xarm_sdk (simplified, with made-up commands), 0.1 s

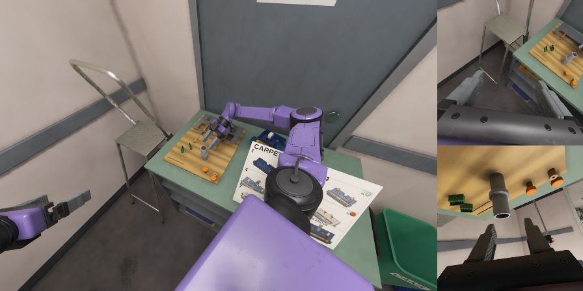R 481 -404 141, 16 74 -65, -97 23 2, 52. L 503 100 327, 57 -48 -67, -65 -76 0, 94. Base. Head -49 49. Camera 102 -59 708, 43 -49 -75, -75 -66 0
right.set_servo_cartesian([480.8, -404.0, 140.9, 177.8, 49.1, -105.2])
right.set_gripper_position(469)
left.set_servo_cartesian([502.9, 100.2, 327.2, -179.6, -47.9, -40.6])
left.set_gripper_position(850)
base.move(0.0, 0.0, 0.0)
head.move(-48.7, 48.9)

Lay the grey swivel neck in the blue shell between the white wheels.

right.set_servo_cartesian([496.3, -387.6, 137.5, 179.5, 51.9, -103.2])
left.set_servo_cartesian([502.7, 100.0, 327.3, -179.6, -47.9, -40.6])
base.move(-0.1, 0.0, 0.0)
